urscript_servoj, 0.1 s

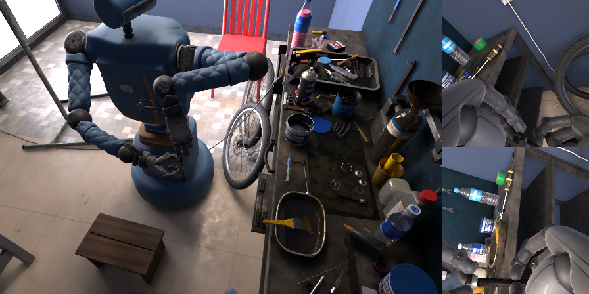R joints 67 -7 -75 68 -70 15 -122, 502 311 85, -42 88 22, 77 47 -43, 0, tips 17 36 108, 24 52 109, 6 45 63, -14 43 56. L joints 140 58 -114 130 74 -95 106, 503 304 150, 0 0 -100, -78 -63 0, 9, tips 17 -33 123, 25 -59 124, 6 -58 125, -14 -43 57. Torso joints 213. Camera 1057 563 876, -63 -13 -76, -20 98 0
servoj([1.1753, -0.1288, -1.3010, 1.1859, -1.2262, 0.2659, -2.1235]) # right
rq_move(255) # right
set_thumb([0.017, 0.036, 0.108]) # right
set_index([0.024, 0.052, 0.109]) # right
set_middle([0.006, 0.045, 0.063]) # right
set_ring([-0.014, 0.043, 0.056]) # right
servoj([2.4474, 1.0152, -1.9964, 2.2604, 1.2945, -1.6563, 1.8416]) # left
rq_move(231) # left
set_thumb([0.017, -0.033, 0.123]) # left
set_index([0.025, -0.059, 0.124]) # left
set_middle([0.006, -0.058, 0.125]) # left
set_ring([-0.014, -0.043, 0.057]) # left
set_torso([0.213])

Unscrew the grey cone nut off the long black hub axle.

servoj([1.1751, -0.1293, -1.3012, 1.1845, -1.2258, 0.2669, -2.1232]) # right
set_thumb([0.023, 0.052, 0.101]) # right
set_index([0.023, 0.033, 0.091]) # right
set_ring([-0.013, 0.043, 0.056]) # right
servoj([2.4453, 1.0150, -1.9967, 2.2603, 1.2923, -1.6551, 1.8425]) # left
rq_move(236) # left
set_ring([-0.013, -0.042, 0.057]) # left
